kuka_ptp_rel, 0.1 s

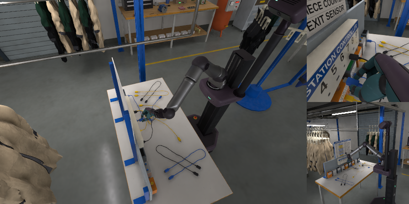R joints -14 54 13 73 107 -62 -13, 724 101 206, 62 0 -79, 0 -100 0, 4, tips 16 33 124, 17 58 125, 6 45 62, -10 43 56, -22 41 51. Torso joints 763. Base. Camera 863 679 1087, -23 -61 -76, -94 34 1

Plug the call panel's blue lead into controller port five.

PTP_REL {A1 0.43, A2 0.83, A3 0.76, A4 -2.30, A5 1.45, A6 -1.48, A7 -3.36}
GRIP(0.0)
SET_thumb({thumb_x -1.4, thumb_y 0.1, thumb_z -0.1})
